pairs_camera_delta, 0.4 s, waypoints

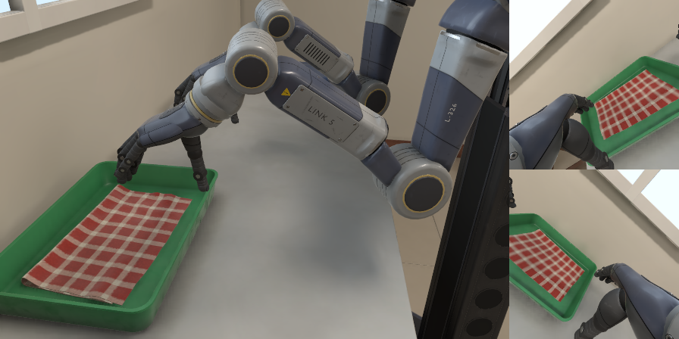R -101 -116 922, -12 88 46, -99 -13 -1, 96, tips 15 -12 123, 21 106 124, 4 106 125, -13 107 121, -28 104 102. L -137 12 678, -12 86 49, 98 19 -10, 96, tips 15 12 123, 21 -106 124, 4 -106 125, -13 -107 122, -28 -104 102. Base. Camera 531, 0 -88 -47

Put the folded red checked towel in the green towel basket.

R: position x=+43 y=-21 z=+26 rotation rx=+0.5 ry=-3.5 rz=+0.4 thumb thumb_x=+0 thumb_y=+0 thumb_z=+0 index index_x=+0 index_y=+0 index_z=+0 middle middle_x=+0 middle_y=+0 middle_z=+0 ring ring_x=+0 ring_y=-1 ring_z=+0 little little_x=+0 little_y=+0 little_z=+0 | L: position x=+56 y=-11 z=+4 rotation rx=+0.0 ry=-1.9 rz=+1.4 thumb thumb_x=+0 thumb_y=+0 thumb_z=+0 index index_x=+0 index_y=+0 index_z=+1 middle middle_x=+0 middle_y=+0 middle_z=+0 ring ring_x=+0 ring_y=+0 ring_z=+0 little little_x=+0 little_y=+0 little_z=+0 | base forward=+0 left=+0 turn_left=+0.0
